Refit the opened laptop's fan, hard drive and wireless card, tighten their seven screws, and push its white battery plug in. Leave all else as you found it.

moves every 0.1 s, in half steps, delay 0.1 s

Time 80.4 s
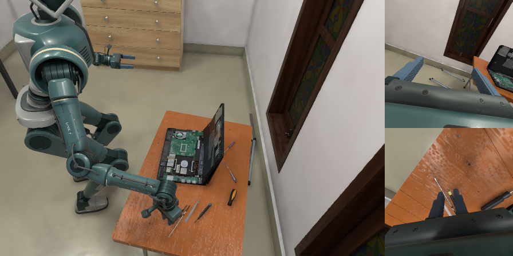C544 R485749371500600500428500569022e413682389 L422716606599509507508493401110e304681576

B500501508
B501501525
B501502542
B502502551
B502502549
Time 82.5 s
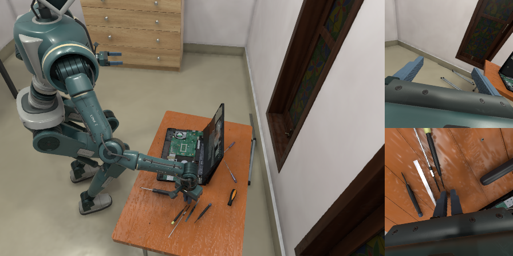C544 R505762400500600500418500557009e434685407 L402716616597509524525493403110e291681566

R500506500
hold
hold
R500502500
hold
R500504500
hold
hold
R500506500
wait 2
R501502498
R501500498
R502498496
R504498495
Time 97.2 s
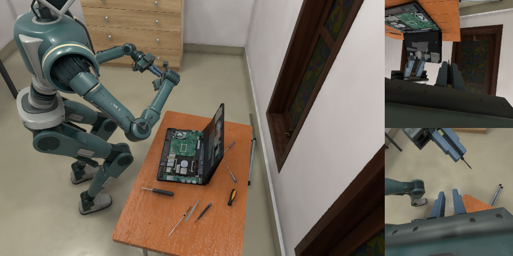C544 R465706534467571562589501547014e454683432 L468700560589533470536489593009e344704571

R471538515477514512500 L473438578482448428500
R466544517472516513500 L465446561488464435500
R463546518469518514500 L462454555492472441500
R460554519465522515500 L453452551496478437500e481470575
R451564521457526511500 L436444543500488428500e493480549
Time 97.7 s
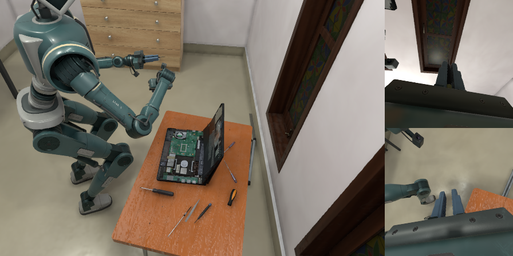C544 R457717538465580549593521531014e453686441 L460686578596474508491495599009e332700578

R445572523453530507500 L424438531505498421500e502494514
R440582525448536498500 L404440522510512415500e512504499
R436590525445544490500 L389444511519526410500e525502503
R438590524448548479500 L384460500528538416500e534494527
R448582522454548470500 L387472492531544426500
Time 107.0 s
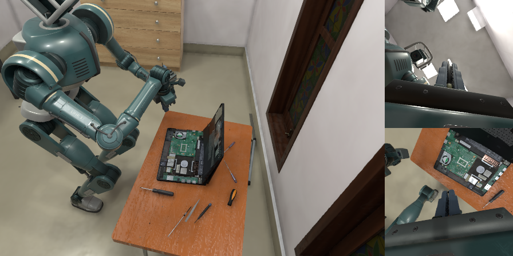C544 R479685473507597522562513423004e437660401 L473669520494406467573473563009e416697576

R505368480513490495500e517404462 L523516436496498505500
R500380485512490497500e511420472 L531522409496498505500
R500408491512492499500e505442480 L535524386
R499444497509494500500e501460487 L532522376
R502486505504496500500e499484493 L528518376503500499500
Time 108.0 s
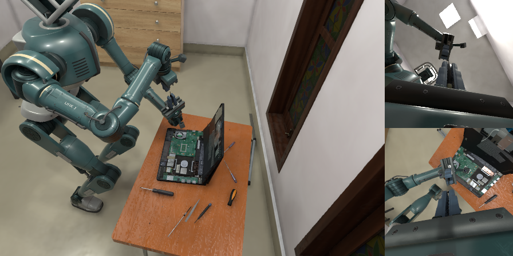C544 R479663472507594533569519430004e440643395 L484677477493406467572472563009e434697536

L501500498
hold
R502502501 L500500500500496500500
L499500502499476493500
R504504502 L499500502497452483500
R506506501 L500500500494424471500
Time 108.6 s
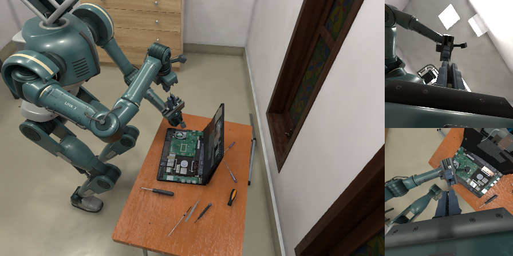C544 R480663472507594533569519430004e440643395 L484677477493406466559469575009e433697536

R509510500 L500500500491402463500
R507508499 L500500500490390460500
R506506501 L500500500490388460500
L500500500490388460500
L500500500491390461500
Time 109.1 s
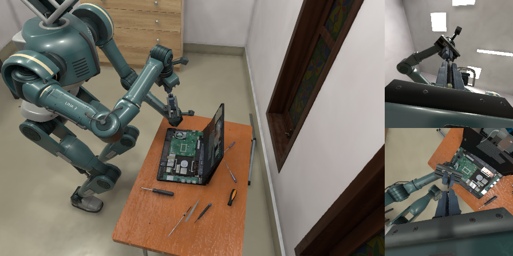C544 R482665472507594533569519430004e440643395 L484677477493406467462472588009e429698531

L500500500493410468500
L500500500496434476500
L501500498498464486500
hold
L500500500498498499500
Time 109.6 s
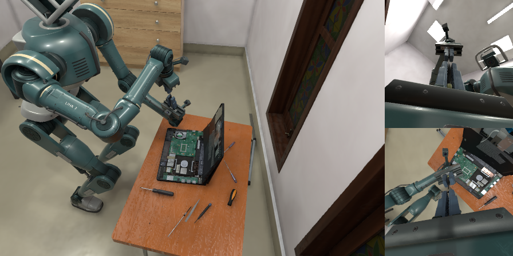C544 R482665472507594533569519430004e440643395 L484677476493406466420485558009e428699528

hold
L500500500500500500500
hold
R500504500
R501506503
R501510503
R503510503
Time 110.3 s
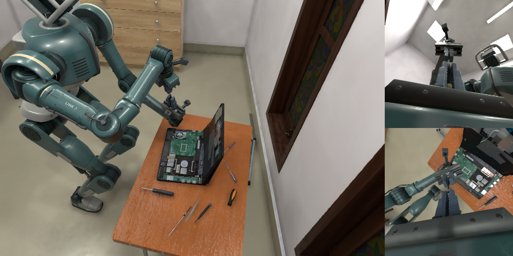C544 R482665472507594533569519430004e440644396 L484677476493406467420486558009e428699528

R501508503
R501506503
hold
hold
hold
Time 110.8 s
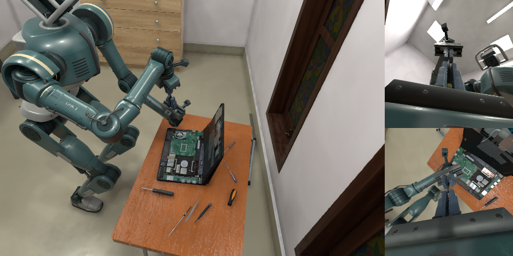C544 R482667473507594533569519430004e440645396 L484677477493406467420486558009e428699528

R499500502
hold
hold
R499502502
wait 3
R503500499502504501500
R503498499501508503500
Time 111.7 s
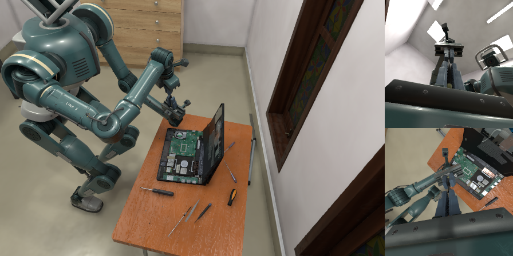C544 R482667473507594533569519430004e440645396 L484677477493406467420486558009e428699528

R501500498500502500500
R500500500501494498500
R500502500
R500500500500498500500
hold
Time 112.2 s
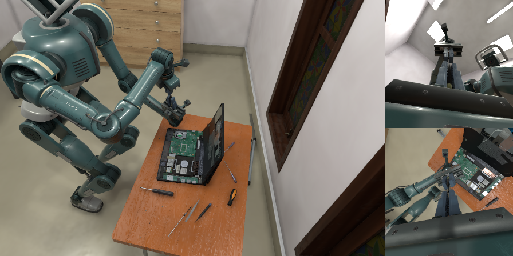C544 R482667473507594534569520430004e440645396 L484677477493406467420486558009e428699528

hold
R500500500499504502500
R499500502501508503500
R499500502500502500500
R500500500499496497500
R500500500499494497500
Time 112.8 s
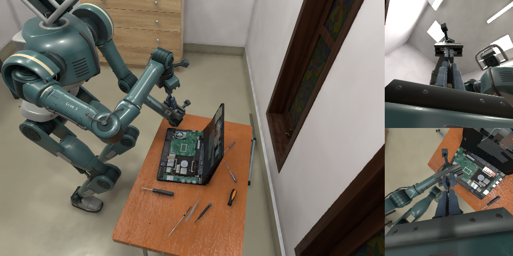C544 R482667473507594533568520429004e440645396 L484677476493406467420486558009e428699528

hold
R500502500
hold
hold
hold
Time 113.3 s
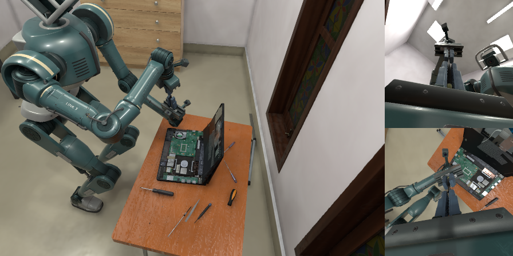C544 R482668473507594533569519430004e440645396 L484677477493406467420486558009e428699528

R500500500500500500510
hold
hold
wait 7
L501506503
L504512506
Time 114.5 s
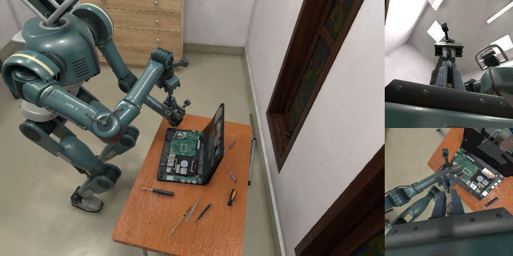C544 R482668473507594533569519430014e440645396 L484677477493406467420486558009e428698528

L514514504501508507500
L527508495506518516500
L549492479510538531500
L573474465513554548500
L589460450515568564500
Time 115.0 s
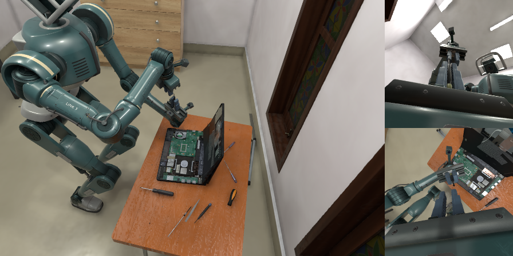C544 R482668473507594533569519430014e440645396 L492677474501407463436471571009e433696528

R500498500 L590456442513576572500
R500488496 L586460436512578580500
R497476492502498501500 L579470437510574584500
R493468490508492502500 L569486437508570589500
R486470492517482501500 L560496437504566592500
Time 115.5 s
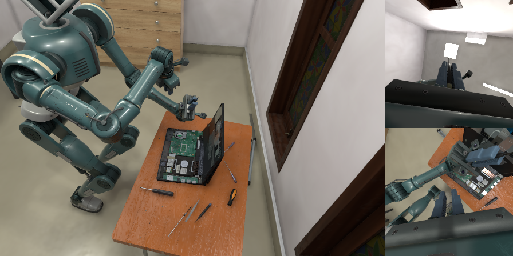C544 R482664472506594535570520431014e440644395 L514668459528422444521448583009e438694531

R478492501536466499500 L552510440502560596500e529488537
R470514513554452496500 L543524445503554598500e533482544
R467536520571448493500 L533540451504546601500
R464546521584452485500 L526550457503538605500
R470554517592470476500 L518564466503530609500
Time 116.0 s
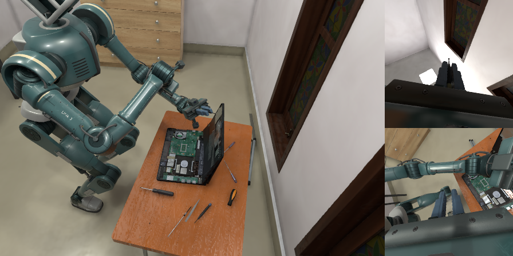C544 R475666475490569571589539475014e427664388 L525673445549459423584499554009e446689541

R481556509594492468500 L509574476505522610500
R494566495585522464500 L502584492507510609500
R505582480567548465500e341618535 L496592505509498610500
R511602466537568471500 L488598521512488609500
R513622457508576482500 L480600535515478606500
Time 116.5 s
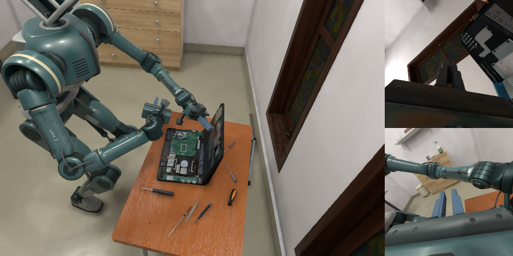C544 R473684474514505599597521485014e390695394 L526694441553516417552571547009e457677550

R505636450478572494500 L472600551519468603500e508490512
R493642448460562506500 L468596565524458597500e501498507
R484626453452544513500 L465586576525452584500e498502505
R476604461455528517500 L463574582526450573500e497502503
R477582468462518516500e477490487 L460566592530444569500e498500504
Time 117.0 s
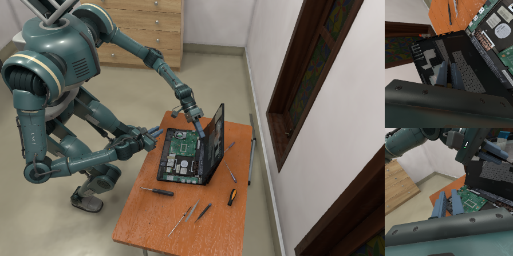C544 R472717461562528573575507434014e368695390 L518719457539572442465569563009e457677553

R480566477469512514500e477504507 L453562608537434568500e503498503
R488542483478508510500e485508513 L448556619543428564500e503498503
R495518491489504506500 L447548621544428558500e501498503
R499504497 L454544604539440544500
L466542575528456530500
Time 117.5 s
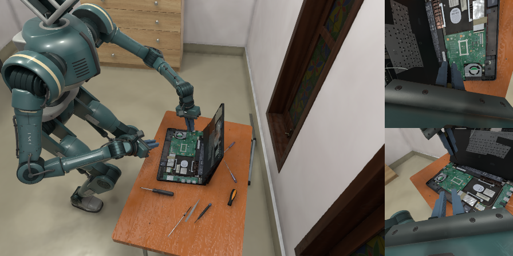C544 R468729457564547560568500427014e364696392 L505733485510599488408514537009e457676554

L480538544518474517500
R500500500 L491528520
L498516505502498501500
L500508500500500500500
hold
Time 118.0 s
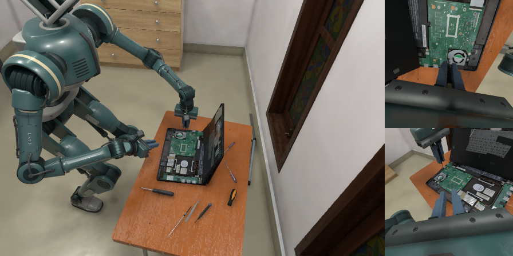C544 R468729457564547560568500427014e364696392 L502741494500600500403500523009e456678553

hold
hold
Le507488503
Le520472509
Le527458512
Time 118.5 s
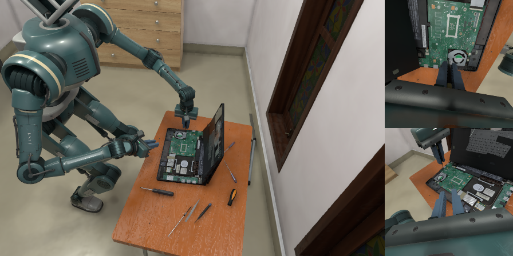C544 R468729457564547560568500427014e364696392 L502741493500600500403500523009e458675554

Le530454512
Le529452509
Le526454505
Le523454502
Le524452496
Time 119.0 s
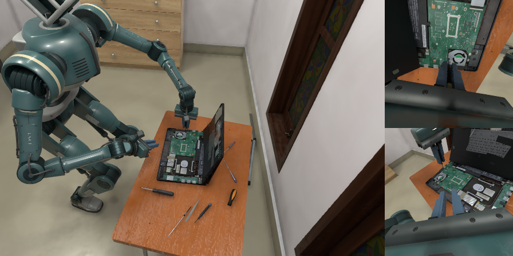C544 R468729457564547560568500427014e364696392 L502741494500600500403500523009e465663555

L500500500e523450493
Le522450490
Le519450487
Le516454483
Le516452479
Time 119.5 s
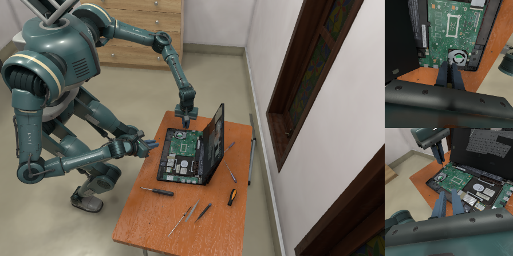C544 R468729457564547560568500427014e364696392 L502741493500600500403500523009e470651552

Le513458482
hold
hold
hold
L499504497499488502500
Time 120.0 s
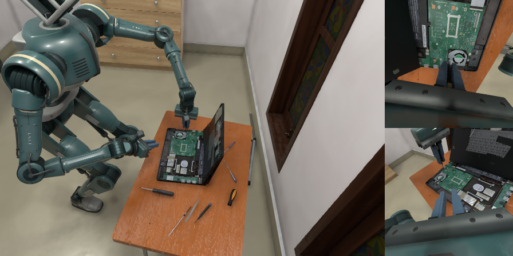C544 R468729457564547560568500427014e364696392 L502741493500600500403500523009e472645550

L498506495500476500500
L499510488500462500500
L498512486500452500500e499506482
L497512488500456500500
L498510490499468497500
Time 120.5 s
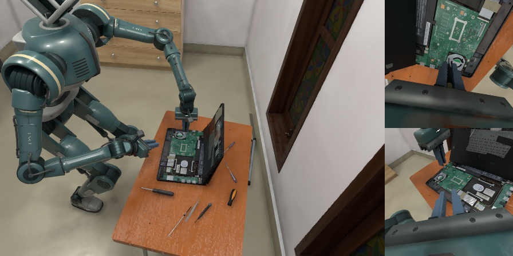C544 R468729457564547560568500427014e364696392 L501743491499600500400499493009e472647547

L498506495498484499500
L499502497500494500500
hold
hold
L501512503
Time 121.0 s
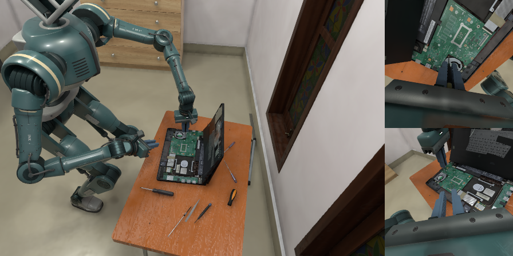C544 R468729457564547560569500427014e364696392 L501744490500600500402500482009e471648546

L501522503
L499520502
L500510500
hold
hold
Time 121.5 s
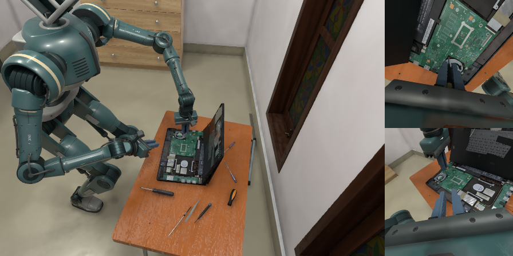C544 R468729457564547560569500427014e364696392 L501748490500600500402500482009e471651545

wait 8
R500502500 L500502500
R500506500e500508500 L500506500e501504498
R500508500e500512500 L500510500
R500506500
hold
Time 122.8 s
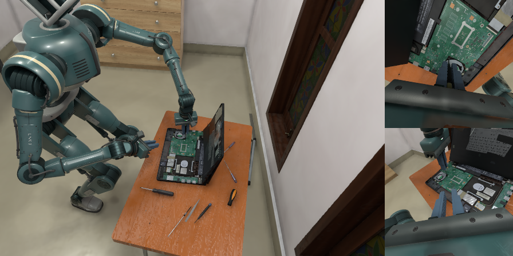C544 R468730457564547560568500427014e364697392 L501749490500600500402500482009e471651545

R500500500
hold
hold
L499502502500508500500
L499502502500516500500
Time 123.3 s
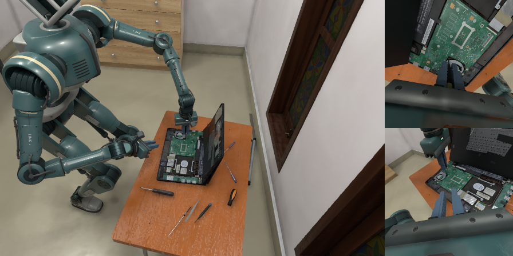C544 R468730457564547560568500427014e364697392 L501749490500600500401500484009e471651545

L500502500500522500500
L500502500502524501500
L500502500502526501500
L500502500500528500500
L500502500500532500500
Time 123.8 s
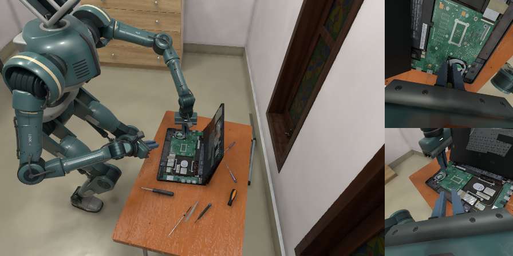C544 R468730457564547560569500427014e364697392 L501749490500600500400500506009e471652545

L500502500500536500500
L500502500500542500500
L500502500500548500500e501496498
L499502502500554500500
L500502500502560501500
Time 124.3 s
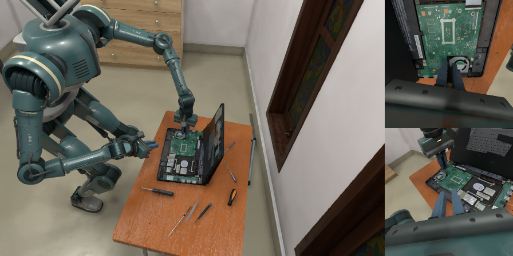C544 R468730457564547560569500427014e364697392 L501749490501600500411501545009e471651545

L500502500502566501500
L500502500500570500500
L499502502499576502500e501496498
L499502502500578500500
L500502500502582501500
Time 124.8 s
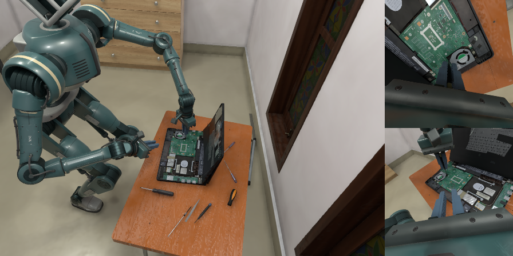C544 R468730457564547560569500427014e364697392 L501749491500600500456501590009e471651545

L500502500502582501500
L500502500502578501500
L499502502500570500500e503498499
L499500502500544500500
L499498502
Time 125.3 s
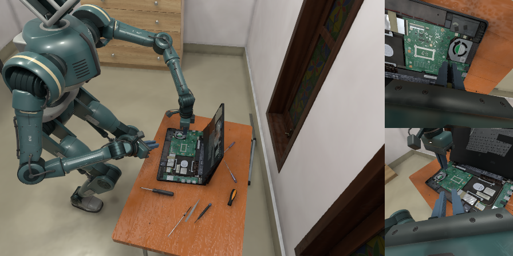C544 R468730457564547560568500427014e364698392 L501749491500600500516500599009e471651545

L500494500
L500490500
hold
hold
hold
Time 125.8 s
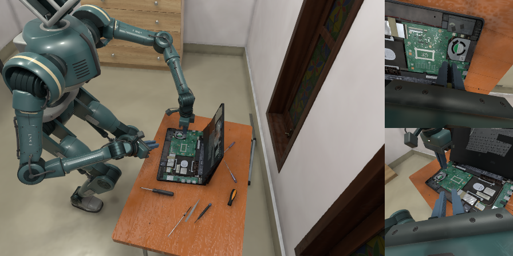C544 R468730457564547560568500427014e364698392 L501747491500600500517500598009e471650546

L501506498
L502510496500508500500
L501510498500548500500
L500506500500592500500
L500504500502614501500e500500496
L500504500502620501500
